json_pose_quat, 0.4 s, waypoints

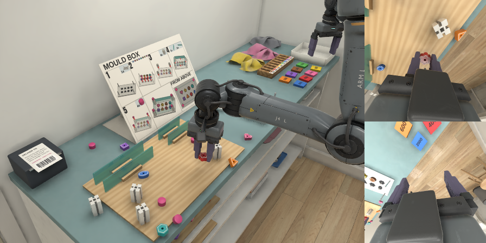R 619 -169 197, 0 0 -100, 0 -100 0, 94. L 220 462 65, 0 1 -100, -58 -82 -1, 28. Base. Camera -431 673 655, 81 -18 -57, -21 -98 1
{"right": {"position": [0.619, -0.169, 0.197], "rotation": [0.000, -1.000, 0.000, 0.000], "gripper": 0.094}, "left": {"position": [0.220, 0.462, 0.065], "rotation": [0.004, -0.953, 0.303, 0.001], "gripper": 0.028}, "base": [0.000, 0.000, 0.000]}

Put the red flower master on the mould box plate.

{"left": {"position": [0.338, 0.358, 0.082], "rotation": [0.000, -0.974, 0.225, 0.000], "gripper": 0.000}}
